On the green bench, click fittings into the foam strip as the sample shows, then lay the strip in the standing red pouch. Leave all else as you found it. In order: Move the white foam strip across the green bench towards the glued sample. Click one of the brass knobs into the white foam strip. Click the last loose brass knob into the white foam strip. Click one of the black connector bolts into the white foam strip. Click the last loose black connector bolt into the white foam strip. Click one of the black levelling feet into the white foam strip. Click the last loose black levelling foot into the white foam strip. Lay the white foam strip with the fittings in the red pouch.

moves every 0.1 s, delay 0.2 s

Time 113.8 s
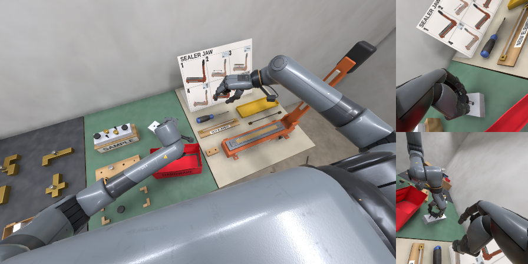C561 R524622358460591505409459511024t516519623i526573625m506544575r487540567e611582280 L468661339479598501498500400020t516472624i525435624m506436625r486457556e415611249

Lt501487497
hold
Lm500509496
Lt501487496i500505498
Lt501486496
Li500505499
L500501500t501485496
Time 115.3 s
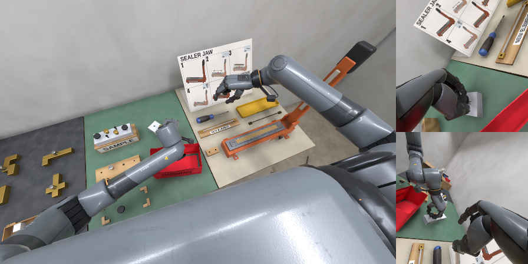C561 R524622357460591505409459511024t516519623i526573625m506544575r487540567e611582280 L468664339479598501498500400020t516472624i525435624m506436624r486457556e416612248

L499503499501500497500
L497507498503500494500e492499492
L497509498503500495500
L498510499
L500507500500500499500
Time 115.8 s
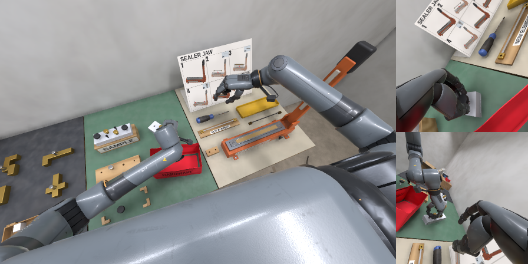C561 R524622358460591505409459511024t516519623i526573625m506544575r487540567e611582280 L468666339484599503498503400020t516472624i525435624m506436624r486457556e413612246

L501502500
L500496499t502484495i500506498m500510496
L500492499
L499493500
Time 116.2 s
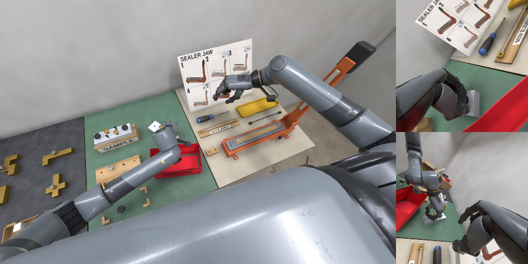C561 R524622358460591505409459511024t516519623i526573625m506544575r487540567e611582280 L468668339486599503498503400020t516472624i525435624m506436624r486457556e413612245

L500496501t502484496
Lt501489498i500503500m500508497
L500499500
Li500504499
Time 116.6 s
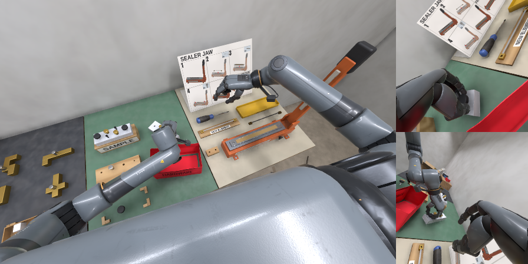C561 R524622358460591505409459511024t516519623i526573625m506544575r487540567e611582280 L468666339486599503498503400020t517472624i525435624m506436624r486457556e413611246

hold
hold
L500503500
L500505500
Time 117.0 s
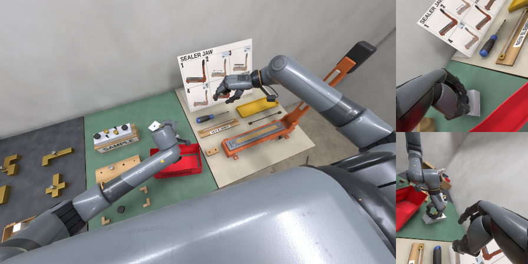C561 R524622357460591505409459511024t516519623i526573625m506544575r487540567e611582280 L468666339486599503498503400020t517472624i525435624m506436625r486457556e413611245

L500504500
hold
L500500499
hold
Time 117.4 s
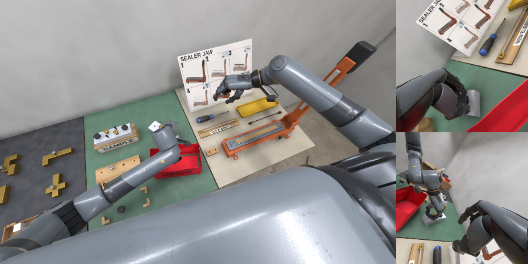C561 R524622357460591505409459511024t516519623i526573625m506544575r487540567e611582280 L468667339486599503498503400020t517472624i525435624m506436625r486457556e414612245

hold
Lt501491498i500502500m500506498
Lt500497499i500501500m500502499
Lt500501500i500499500m500499500
Lt500501500m500499500
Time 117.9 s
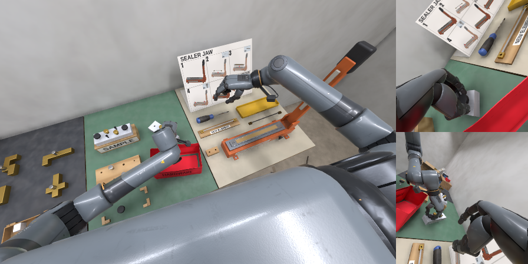C561 R524622357460591505409459511024t516519623i526573625m506544575r487540567e611582280 L468667339486599503498503400021t517472624i525435625m506435625r486457556e414612245

Lt500502500i500498500m500498500
Lt500502500i500497500m500498500
Lt500506500i501494500m500495500r500501502
Lt500510500i501489500m500490500r500502505
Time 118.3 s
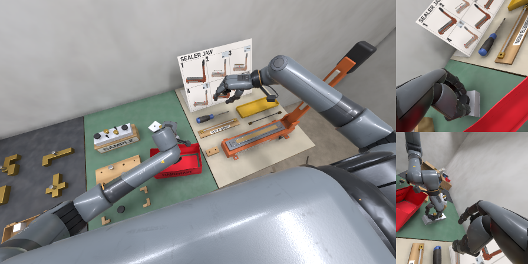C561 R524622358460591505409459511024t516519623i526573625m506544575r487540567e611582280 L468667339486599503498503400026t517475624i525432625m506433625r486457556e414612245

Lt500508500i501492500r500503506
Li500496500r500502506
Lr500501505
Lr500500504
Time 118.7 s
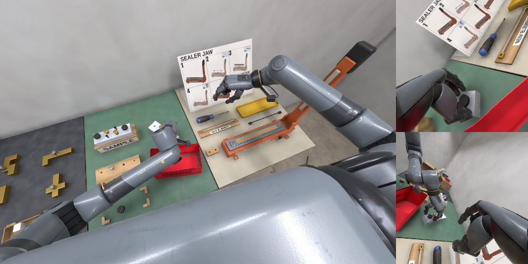C561 R524622358460591505409459511024t516519623i526573625m506544575r487540567e611582280 L468667339486599503498503400044t517484624i526423625m506424625r487460563e414612245

hold
Lt500499500
Le497498503
Le488489512
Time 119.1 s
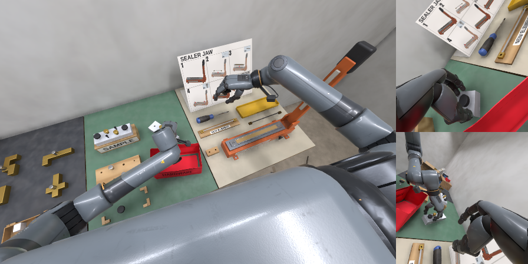C561 R524622358460591505409459511024t516519623i526573625m506544575r487540567e611582280 L468667339486599503498503400045t517484624i526423625m506423625r487460566e414612245

L500499500e481480522
L500499501e480475526
Le482472528
Le485471528
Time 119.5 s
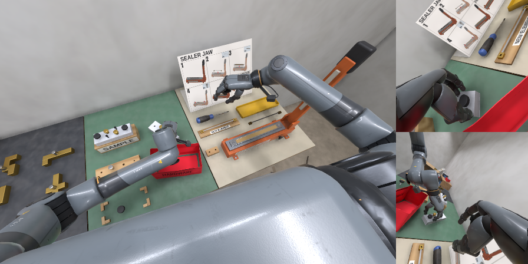C561 R524622358460591505409459511024t516519623i526573625m506544575r487540567e611582280 L468667339485599504498504400044t517483624i526423625m506423625r487460566e407604253

Le488470528
L500499500e491469527
L500499501e495468527
Le498468526
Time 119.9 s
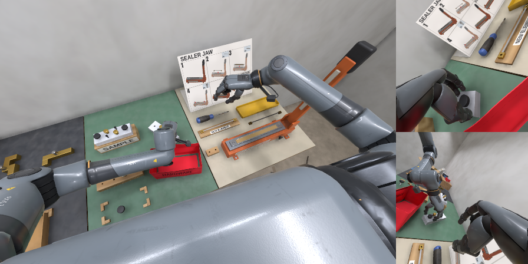C561 R524622358460591505409459511024t516519623i526573625m506544575r487540567e611582280 L468667339486599504498504400044t517483624i526423625m506423625r487460566e402591266

Le501468526
L500496500e501471521
L499488500e498479511
L499479498e493484502
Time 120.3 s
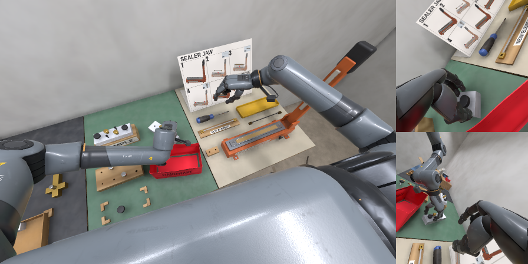C561 R524622357460591505409459511024t516519623i526573625m506544575r487540567e611582280 L468667339486599504498503400044t517483624i526423625m506423625r487460566e402578276

L498468495e488481499
L495460490500501500500e483476496
L490456483e478473490
L485460473499502501500
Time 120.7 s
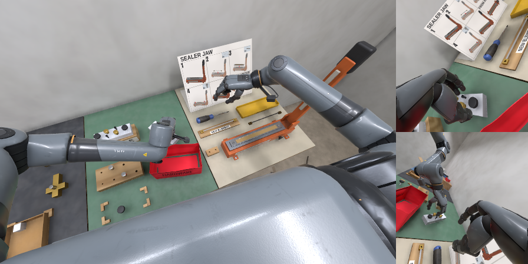C561 R524622357460591505409459511024t516519623i526573625m506544575r487540567e611582280 L467654336486599504497503400044t517483624i526423625m506423625r487460566e396569276

L480470463
L476482456499503502500
L474494453499503502500e475487465
L474503452499503501500e477490461
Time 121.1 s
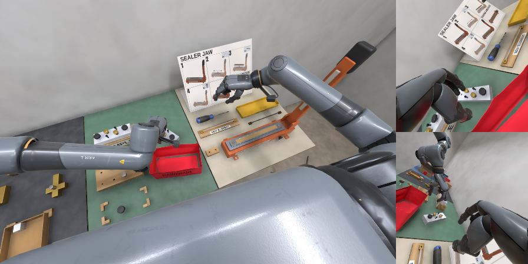C561 R524622358459591505409459511024t516519623i526573625m506544575r487540567e611582280 L457640319484599504493503400044t517483624i526423625m506423625r487460566e384560265

L474508452499503501500e480493458
L477509457499503501500e485494461
L483507467499502501500
L487505475499502501500e494492479
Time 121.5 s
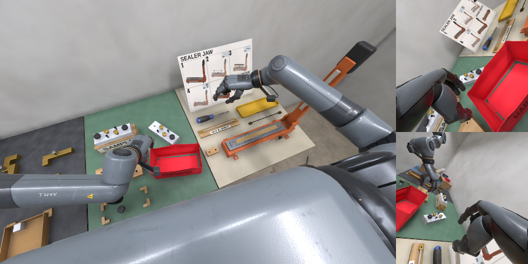C561 R524622358459591505409459511024t516519623i526573625m506544575r487540567e611582280 L447642301483599504490502401044t517483624i526423625m506423625r487460566e375555247

L489505478e496481493
Re500501499 L488505478499501501500e502468514
Re501497501 L484506474499502501500e504464515
L481507469499502501500
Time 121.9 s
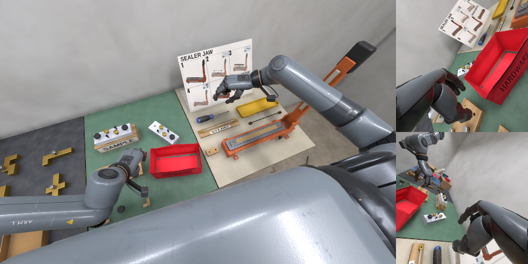C561 R524622358460591505409459511024t516519623i526573625m506544575r487540567e611582280 L442644291482598504487502401044t517483624i526423625m506423625r487460566e374547245

L479508464499502501500
L477508457499502501500
R499499498500499500500 L475509452499503501500e497493430
L475512453499503501500e503490436
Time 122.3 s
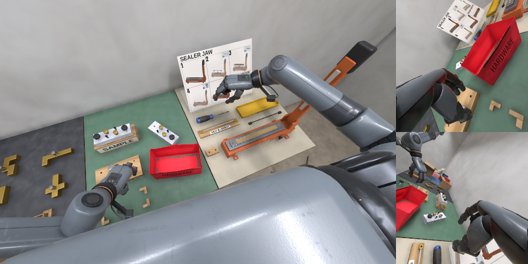C561 R524622357459591504409459511024t516519623i526573625m506544575r487540567e612581280 L433648275481598504484501401044t517483624i526423625m506423625r487460566e372542230

L479517460499502501500e505494459
L485525474499502501500e501507487
L491527486e498517504
L496522495e497517507
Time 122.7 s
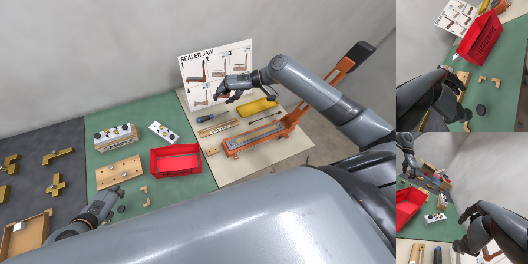C560 R524622358459591504409459510024t516519623i526573625m506544575r487540567e611581281 L423655258479598504480500402044t517483624i526423625m506423625r487460566e373541213

L499514499e499514505
L500507500e499507502
L501502500e500503499
hold
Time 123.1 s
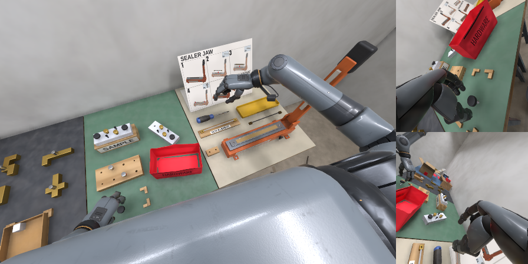C561 R524622357459591504409459510024t516519623i526573625m506544575r487540567e612581280 L423662256480598504480500402044t517483624i526423625m506423625r487460566e373546214

L500500500
hold
hold
hold
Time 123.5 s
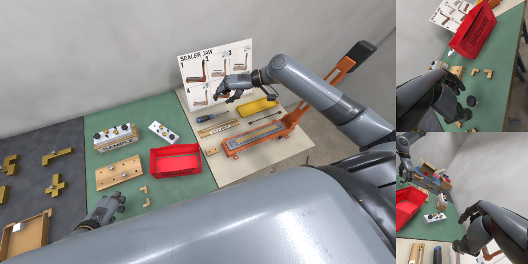C561 R524622357459591504409459510024t516519623i526573625m506544575r487540567e611581280 L423662256479598504480500402044t517483624i526423625m506423625r487460566e372547214

L500504501
L501509502
Re500499500 L501513503e500514503
L500514502
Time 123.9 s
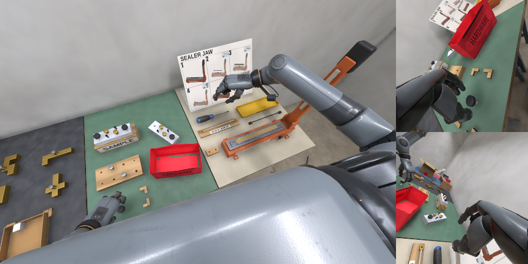C561 R524622358459591504409459510024t516519623i526573625m506544575r487540567e611581281 L423664257479598504480500402044t517483624i526423625m506423625r487460566e372549216

L500512500
L501509500
L501505500
hold
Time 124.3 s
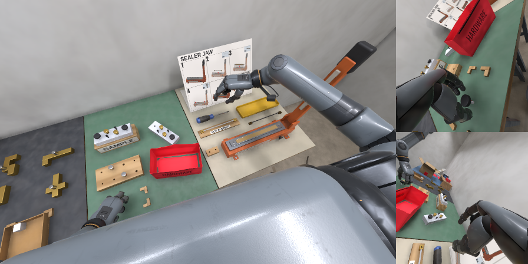C561 R524622358459591504409459510024t516519623i526573625m506544575r487540567e611581281 L423670257480598504480500402044t517483624i526423625m506423625r487460566e372554217

hold
Lt500496500i500503500m500503500
Lt500494500i500505500m500506500
Lt500494500i500505500
Lt500494500i500505500m500506500
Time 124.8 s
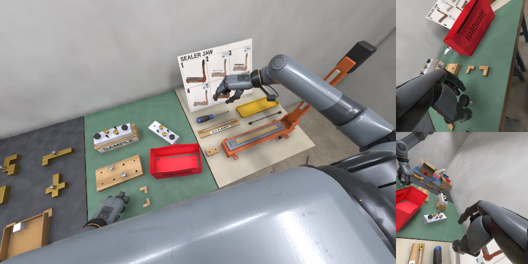C561 R524622358459591504409459510024t516519623i526573625m506544575r487540567e611581281 L423670257480598504480500402038t517480624i526426625m506426625r487460566e372554217

Lt500494500i500505500m500506500
Lt500494500i500505500m500506500
Lt500494500i500505500m500506500
Lt500496499i500505500m500506499
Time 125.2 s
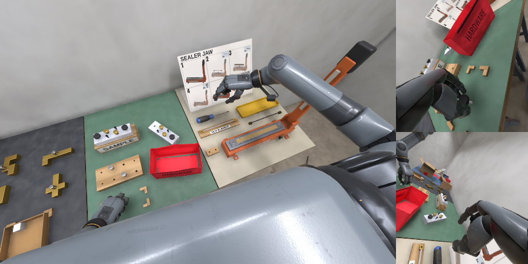C561 R524622357459591504409459510024t516519623i526573625m506544575r487540567e611581281 L423670257480598504480500402024t517473624i525432625m506434625r487460566e372554217

Lt500495499i500501500m500502499
Lt501489497i500503499m500504498r500500499
Lt502483495i500506498m500506497r500500497
Lt502482495i499508498m500508497
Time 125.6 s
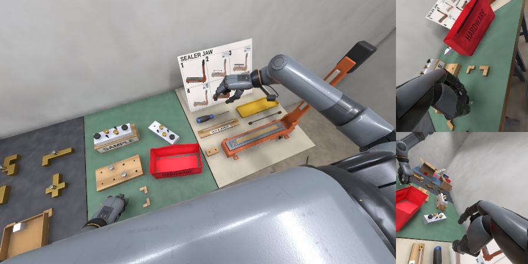C561 R524622357459591504409459510024t516519623i526573625m506544575r487540567e611581281 L423670257479598504480500402021t517472624i525433625m506435625r487460566e372554217

Li499509498m500509497r500500497
L500499500r500500497
L500493500r500500497
L500486502
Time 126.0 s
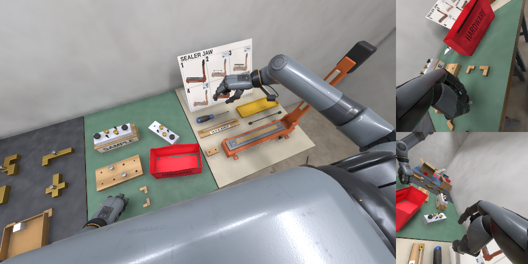C561 R524622357459591504409459510024t516519623i526573625m506544575r487540567e611581281 L423670257480598504480500402019t517470624i525434625m506436625r487460562e372554217

L502479509500502500500t501483495r500500497
L504474519500504500500
L506480532500506500500
L508489544500508500500r500499498
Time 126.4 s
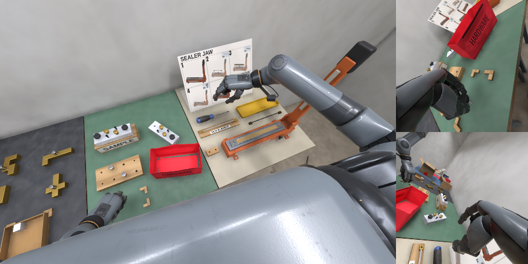C561 R524622358459591504409459510024t516519623i526573625m506544575r487540567e611581281 L424660264480598505476500403019t516471624i525434625m506436625r487460559e372547214

L510494550501510499500
L510496550501510499500e498507530
L509497550500510500500r500498499
L509497550500510500500
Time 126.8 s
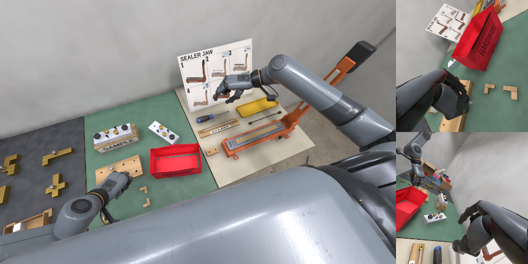C561 R524622357459591504409459510024t516519623i526573625m506544575r487540567e611581281 L428658282481598508463500407019t516470624i525434625m506436625r487459557e372549223

L510497550501510500500
L510497550501510500500e506502539
L510497550500510500500
L509497550500510500500
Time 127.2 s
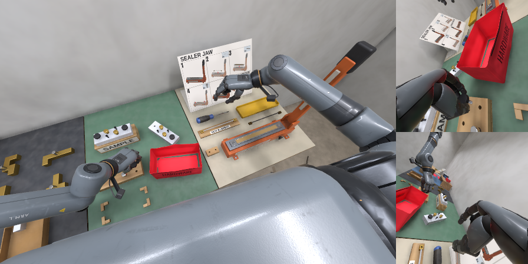C561 R524622358459591504409459510024t516519623i526573625m506544575r487540567e611581281 L432657305482598511449500414019t516470624i525434625m506436625r486457556e373551240

L509497549500510500500
L510497549501510500500
L510497549501510500500
L509497549500510500500
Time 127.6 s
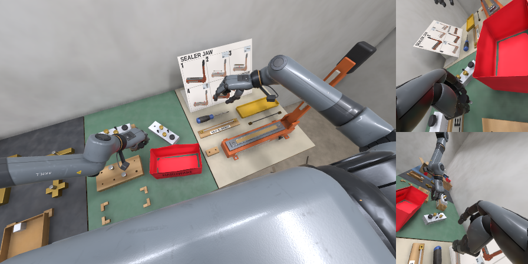C561 R524622357460591504409459510024t516519623i526573625m506544575r487540567e611581281 L436656327484598513436500423019t516470624i525434625m506436625r486457556e379551256

L509497550500509500500
L509498548501509500500
L508503539501508500500
L506509528500506500500
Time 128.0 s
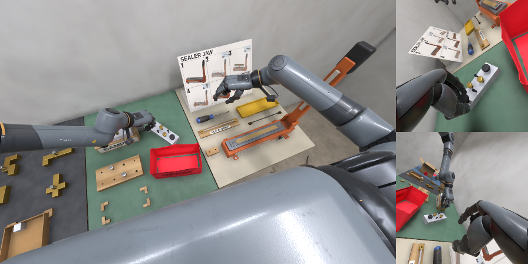C561 R524622357459591504409459510024t516519623i526573625m506544575r487540567e611581280 L441656351486598516424500435019t516470624i525434625m506436625r486457556e388550272

L503511515
L500511504
L500507499
L499504499501500500500
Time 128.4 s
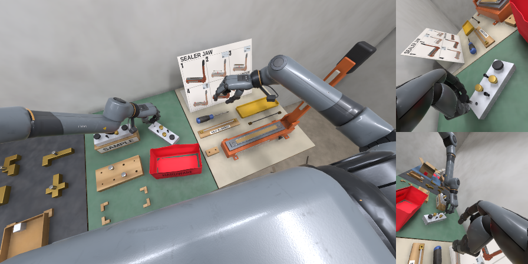C561 R524622357459591504409459510024t516519623i526573625m506544575r487540567e611581280 L442660357487598516422499438019t516470624i525434625m506436625r486457556e394555278

hold
hold
hold
hold
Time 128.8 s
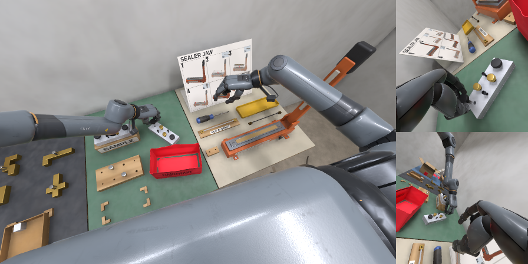C561 R524622357459591504409459510024t516519623i526573625m506544575r487540567e611581280 L442661357487598516422500438019t516470624i525434625m506436625r486457556e394556278

hold
L501500499
L501500498
L501501498
L500503499
hold
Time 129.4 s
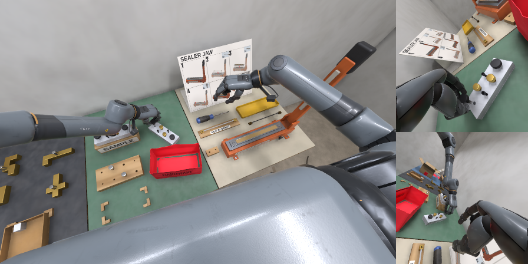C561 R524622357459591504409459510024t516519623i526573625m506544575r487540567e611581281 L443661356487598517422500438019t516470624i525434625m506436625r486457556e394557277

hold
Lt503484495i499509497
L500500500
hold
